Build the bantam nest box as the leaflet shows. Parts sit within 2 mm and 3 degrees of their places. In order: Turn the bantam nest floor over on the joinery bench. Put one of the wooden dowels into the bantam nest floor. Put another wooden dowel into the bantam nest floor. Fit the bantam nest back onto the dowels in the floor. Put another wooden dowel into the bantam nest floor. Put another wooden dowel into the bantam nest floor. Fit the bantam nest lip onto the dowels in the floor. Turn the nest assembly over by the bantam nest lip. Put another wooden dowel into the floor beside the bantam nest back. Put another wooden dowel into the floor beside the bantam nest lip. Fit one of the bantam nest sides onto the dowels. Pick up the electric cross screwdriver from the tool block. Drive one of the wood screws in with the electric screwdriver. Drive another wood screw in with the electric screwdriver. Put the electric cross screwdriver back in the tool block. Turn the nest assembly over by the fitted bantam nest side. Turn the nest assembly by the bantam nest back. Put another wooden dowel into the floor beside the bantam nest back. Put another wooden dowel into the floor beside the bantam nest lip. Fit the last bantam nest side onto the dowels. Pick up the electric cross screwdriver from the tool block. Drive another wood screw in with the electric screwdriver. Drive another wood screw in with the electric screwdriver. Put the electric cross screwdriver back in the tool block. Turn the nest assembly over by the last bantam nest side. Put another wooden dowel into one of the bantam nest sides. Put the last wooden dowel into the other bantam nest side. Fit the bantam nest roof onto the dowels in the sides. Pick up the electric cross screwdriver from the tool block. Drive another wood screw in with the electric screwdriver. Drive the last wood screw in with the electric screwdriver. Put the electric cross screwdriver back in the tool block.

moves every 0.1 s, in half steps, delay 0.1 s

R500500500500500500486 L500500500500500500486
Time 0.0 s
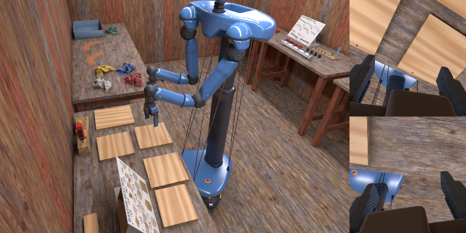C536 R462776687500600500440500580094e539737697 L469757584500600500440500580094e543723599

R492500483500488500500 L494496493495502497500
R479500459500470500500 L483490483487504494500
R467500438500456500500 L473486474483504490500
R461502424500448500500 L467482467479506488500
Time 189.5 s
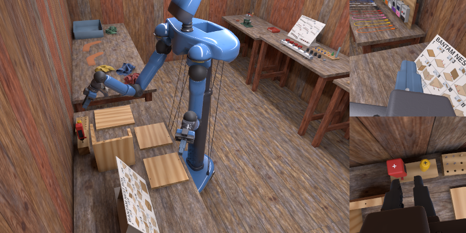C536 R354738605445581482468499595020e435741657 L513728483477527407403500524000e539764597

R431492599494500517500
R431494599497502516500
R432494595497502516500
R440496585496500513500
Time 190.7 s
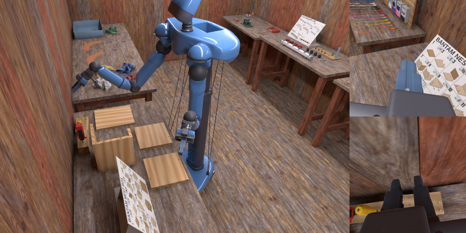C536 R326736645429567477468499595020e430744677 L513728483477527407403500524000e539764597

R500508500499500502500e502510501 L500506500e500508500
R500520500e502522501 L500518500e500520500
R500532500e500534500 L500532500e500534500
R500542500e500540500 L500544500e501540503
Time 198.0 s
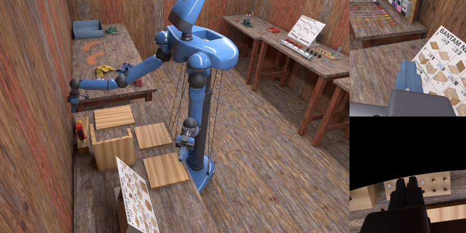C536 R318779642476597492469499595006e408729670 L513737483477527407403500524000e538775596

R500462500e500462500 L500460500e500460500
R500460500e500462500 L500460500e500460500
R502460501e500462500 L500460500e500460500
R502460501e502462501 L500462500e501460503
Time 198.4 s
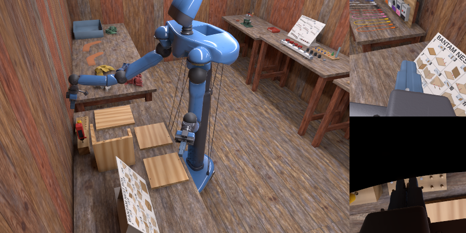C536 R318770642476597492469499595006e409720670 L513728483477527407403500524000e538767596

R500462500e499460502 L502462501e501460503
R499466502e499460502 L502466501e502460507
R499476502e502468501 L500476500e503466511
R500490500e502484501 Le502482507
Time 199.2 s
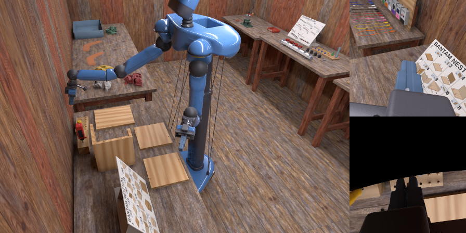C536 R318763642476597493469499595006e409711670 L513721483477527407403500524000e539758597

R516496482501500498500
R534494463502500494500
R545492448504500493500
R555490436504500493500
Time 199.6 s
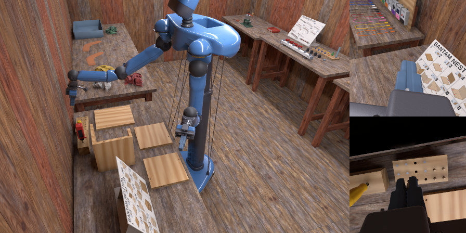C536 R324762635479598494468499595006e411713666 L513721483477527407403500524000e539758597

R568488424506500494500
R577486416507500492500
R584484414504502493500
R588482414504502495500
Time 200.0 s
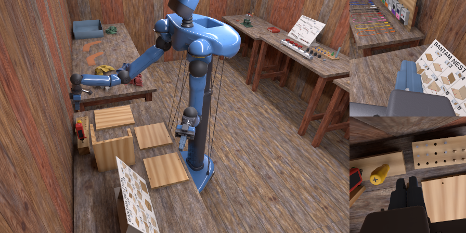C536 R340759617483599498469497595006e419717657 L513721483477527407403500524000e539758597

R591482412504500495500
R591482412503500497500
R592482415503500499500
R593482417
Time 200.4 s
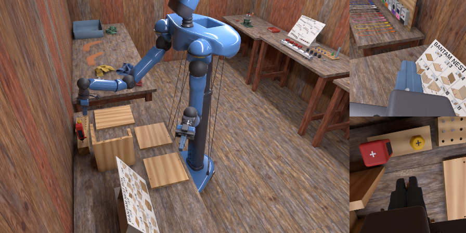C536 R361755598485599501469495595006e428721646 L513721483477527407403500524000e539758597

R592480419
R594480420500500500500
R596482420499500502500
R598482421497498503500
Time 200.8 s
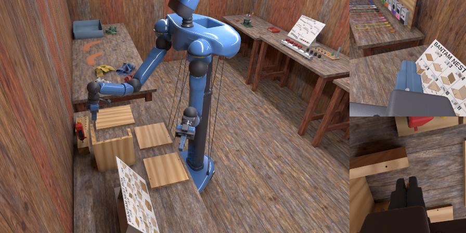C536 R382751580484599501469494595006e439721637 L513721483477527407403500524000e539758597

R598482423494498504500
R599484426494500504500
R598486427494500504500
R595488431494498506500
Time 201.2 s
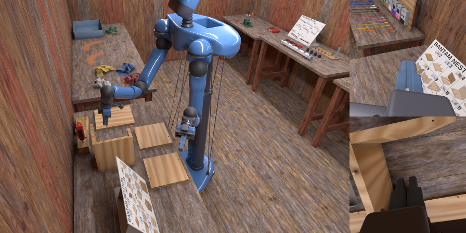C536 R401748565481598498469496595006e447722631 L513721483477527407403500524000e539758597

R586494438494498506500
R574502449494500504500
R554512463494500504500
R535522476494500504500
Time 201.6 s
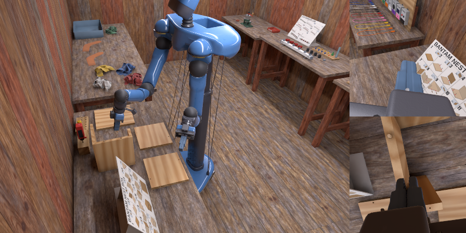C536 R421748551476597493468499595006e460722625 L514721483477527407403500524000e539758597

R518532489
R505534497
R500520500
R500506500
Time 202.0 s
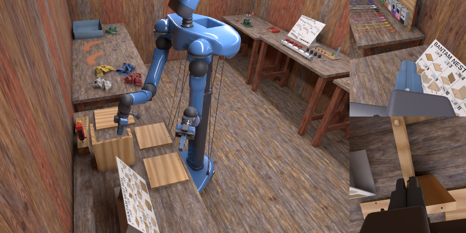C536 R423754550475597492469500595006e462724626 L513721483477527407403500524000e539758597

hold
hold
R500504500
R500508500
R499514502
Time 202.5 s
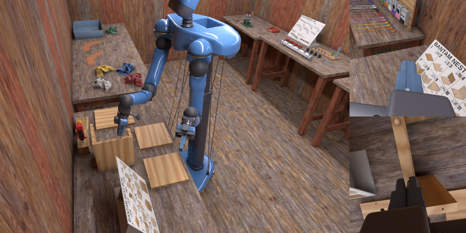C536 R423755550475597492468500595006e462724626 L513721483477527407403500524000e539758597

R501516503
hold
hold
R500510500
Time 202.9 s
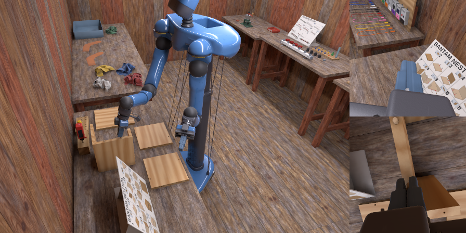C536 R423757550475597491468500595006e462725627 L513721483477527407403500524000e539758597

R500516500
R500510500
R500502500500500500510
R500502500501500498508
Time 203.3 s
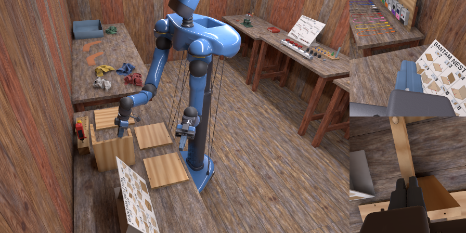C536 R423758550475596491469501595006e462725627 L514721484477527407403500524000e539758597

hold
hold
R500500500
hold
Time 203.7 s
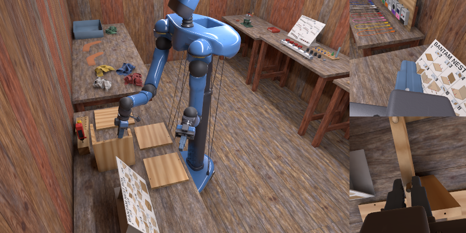C536 R423758550476597491469501595014e462725627 L513721483477527407403500524000e539758597

R500496500
R502484501
R504474501
R504480501
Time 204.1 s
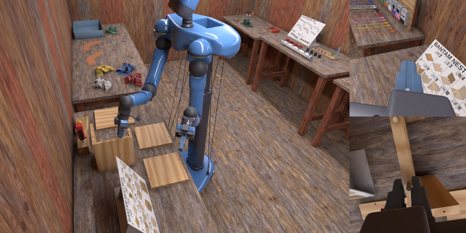C536 R423755550476597491469501595014e462724627 L513721483477527407403500524000e539758597

R502490501
hold
hold
R499500502500500500486
hold
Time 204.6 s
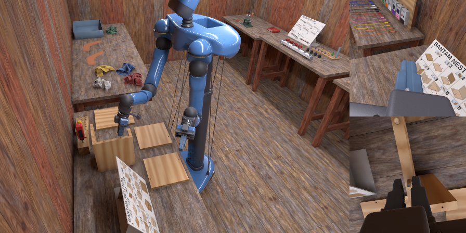C536 R424754550476597491468501595014e462724626 L513721483477527407403500524000e539758597

hold
hold
hold
hold
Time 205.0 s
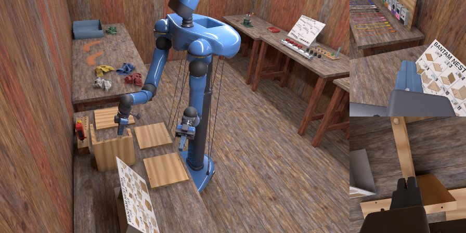C536 R424754550476597491468501595000e462724626 L513721483477527407403500524000e539758597

R500502500
R500514500
R502526501
R502532501
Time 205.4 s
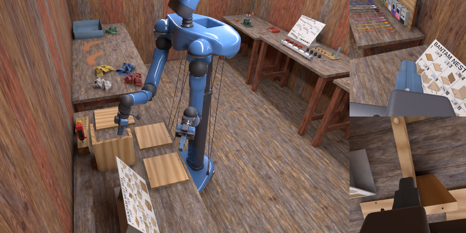C536 R423756550476597491469501595000e462725627 L513721483477527407403500524000e539758597

R502540501
R500548500
R500554500
R500556500
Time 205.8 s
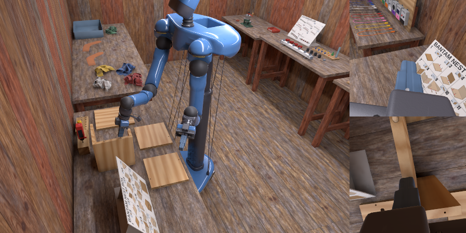C536 R424758550474596490469502595000e462725628 L514720484477527406403500524000e539757597

R499558502505500497500 L494504492
hold
hold
R497528501 L484518505506502496520
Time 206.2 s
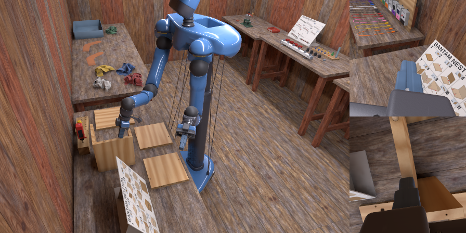C536 R424759550473596489469502595000e463726628 L514720484477527406403500524000e539758597

R497504501506498496520 L472532520512506489500
R497482503505492497500 L465542535515510486500
R494464504503484497500 L464546549518512485500
R494464513503470497500 L464552564521514482500
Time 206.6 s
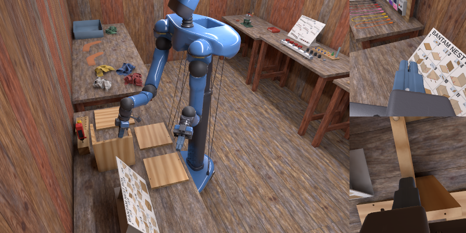C536 R423757550476597492464499593012e462725627 L508728490474537411405505529016e540758602

R493478521507456498500 L460560575524516479500
R487494525509448499500 L454568580527518477500
R481504525509446497500 L451574583529520476500
R478518528511444497500 L452574587529522476500
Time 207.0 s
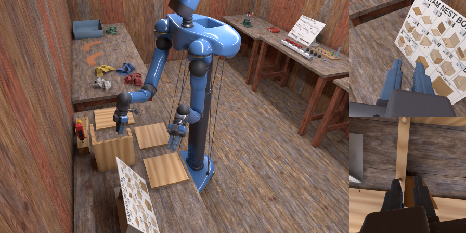C536 R422753554480597489439496579020e460726629 L500740504472554421410513541020e543757608

R480528533511442499500 L456572588529522476500
R482536536511440499500 L461570592529522476500
R483542537511440499500 L462568595529524478500
R483546537509440499500 L463570597529524478500
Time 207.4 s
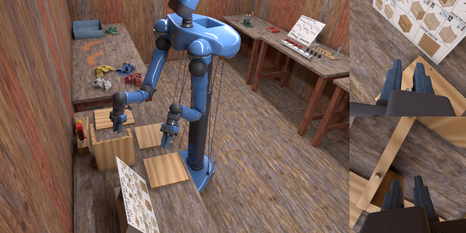C536 R416760562486599490408492539020e456731636 L489758527473577442422518560020e549756611

R483550539509440499500 L463570597529524478500
R481552538509442499500 L466568596527524477500
R481552538509440499500 L468566597525524477500
R485552539506440500500 L471564600524524479500
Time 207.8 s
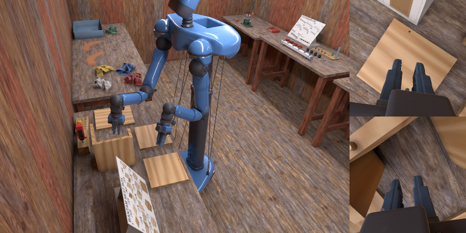C536 R412771570492599492401491494020e455736643 L482773548480591463438517577020e553756609

R485550539506440500500 L475562601522524480500
R484550541506440500500 L481564601520524479500
R483550543506440500500 L483564602519524481500
R486550542506440500500 L485562602518524485500
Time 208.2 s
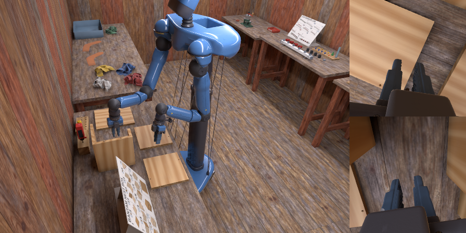C536 R409783579496600494414493450020e455740649 L477787570490597480456514589020e554756605

R486552542504440499500 L487560601517524487500
R486550542504440499500 L493558597516524491500
R485550544504440499500 L497552592513522492500
R485550544504440499500 L498546582511520493500
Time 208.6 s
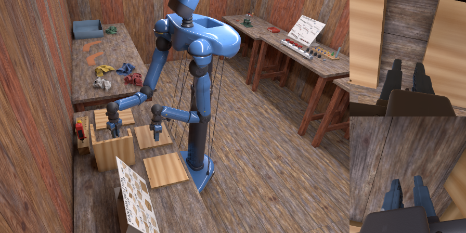C536 R405794588499600496446496416020e455743655 L475800592497600491474508596020e555756601

R485550546504440499500 L498540569509516497500
R485548544504440501500 L499532554509512499500
R488546542504444501500 L500524544509510499500
R490538537502452501500 L501518536506508500500
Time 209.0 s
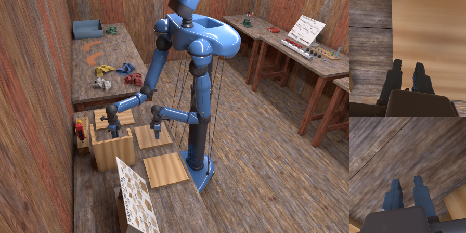C536 R402806598500600499488499401020e455746660 L475808606500600497485503599020e554756598

R491528527500464500500 L501514528504506501500
R497514514502480501500 L501508515502504501500
hold
R501500498500500500500 L500500500
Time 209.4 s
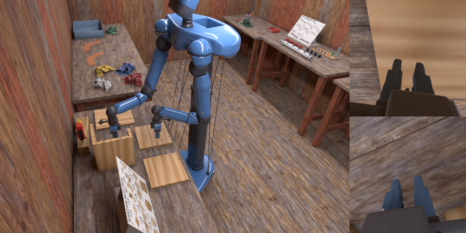C536 R401811603500600500511500401020e455747661 L475811611500600499489501599020e554756598

R500500500
hold
B494496505
B485490513
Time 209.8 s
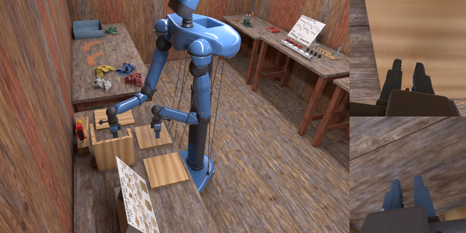C536 R401811603500600500511500401020e455747662 L475811611500600500489500599020e554756598

B475483522
B467477529
B461472534
B459471536
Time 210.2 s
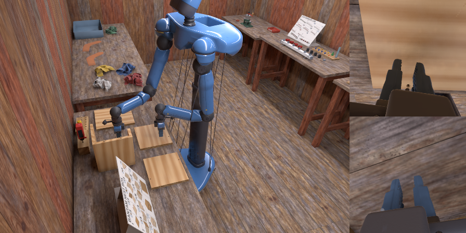C536 R411811607500600501518501402020e462747671 L485811620500600500482500598020e566756616

B461472535
B465475532
B471479527
B478485520
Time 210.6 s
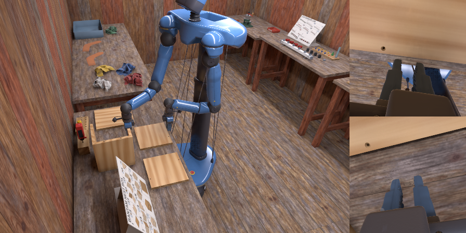C536 R425810615500600500528500404020e469747683 L497810636500600499472501596020e578756638

B488492511
hold
hold
hold
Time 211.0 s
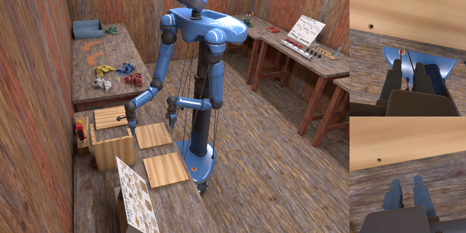C536 R429810617500600500531500405020e470747685 L500810640500600499469501595020e580756643

hold
hold
hold
B502501496
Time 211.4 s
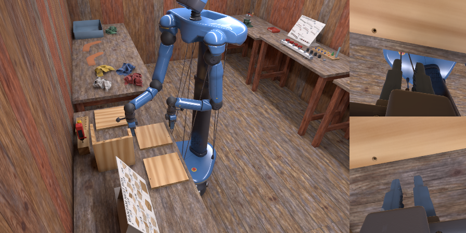C536 R429811616500600500531500405020e470747684 L500811639500600500469500595020e580756642

B507504483
B513508465
B518511451
B520512446
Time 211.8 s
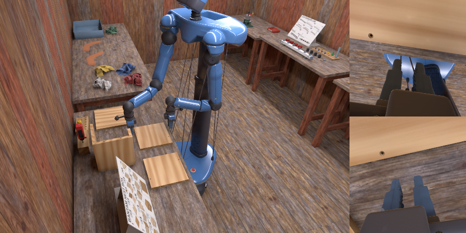C536 R422810621500600500524500403020e468747686 L495811638500600500476500597020e573756634

B519510451
B513507465
B505503485
hold
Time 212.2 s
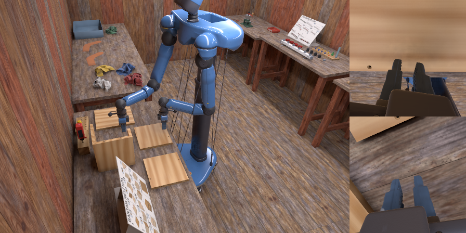C536 R410811629500600500511500401020e465747688 L485811636500600500489500599020e564756624

hold
hold
hold
hold
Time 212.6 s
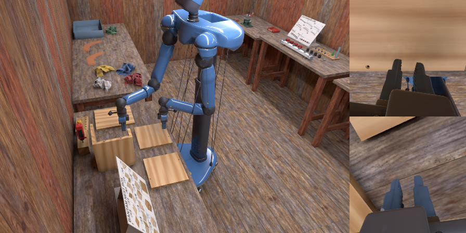C536 R411810629500600500511500401020e465747688 L486810637500600500489500599020e564756625

hold
hold
hold
hold
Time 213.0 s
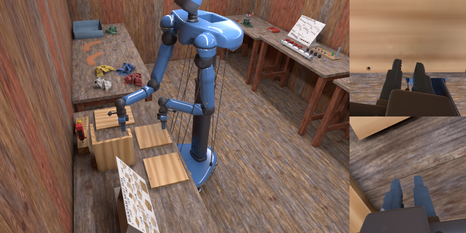C536 R411811629500600500511500401020e465747688 L485811637500600500489500599020e564756625

R521500518500520500500 L496500475500520500500
R543500534500540500500 L490500448500542500500
R555502542500550500500 L490500437500552500500
R558500545500554500500 L490500435500554500500
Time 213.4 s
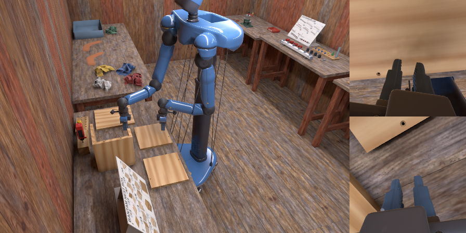C536 R417811634500600500491500400020e472751695 L484811630500600500509500600020e564757627

R560500548500554500500 L489498435500554500500
R560500546500554500500 L489498435498554499500
R560500546501556498500 L489500433498554499500
R558502545501554498500 L489500435497554501500
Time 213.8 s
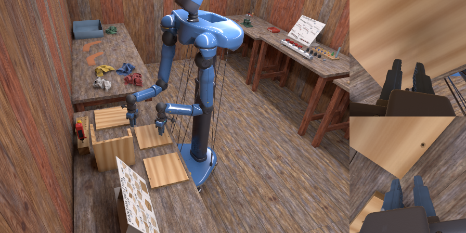C536 R430810644500600500451500413020e483756707 L482811615500600500549500587020e559757629

R558502545500554500500 L489500435499554502500
R558500545500554500500 L489500435500554500500
R558500547500554500500 L489500435498554499500
R555500544501552498500 L489500435498552499500
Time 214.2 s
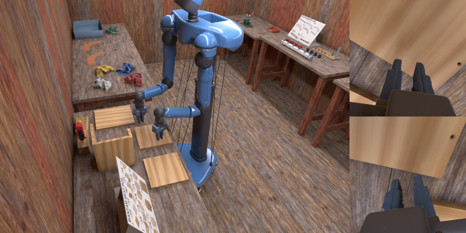C536 R443811655500600499420499440020e494758719 L479811600500600501580500560020e553758628

R548500538501546498500 L490500444498546499500
R538500530500536500500 L493498453498538499500
R522500516500520500500 L495498473499522502500
L499500491500508500500
